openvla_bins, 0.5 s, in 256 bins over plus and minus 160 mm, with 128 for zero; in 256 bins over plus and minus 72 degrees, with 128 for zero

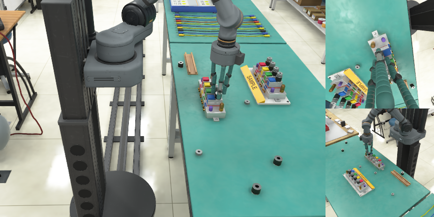R 218 -64 1255, -3 82 58, -92 20 -33, 34. Base. Camera 759, 3 -81 -58

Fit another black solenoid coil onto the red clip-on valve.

123 93 125 128 125 125 68 128 128 128
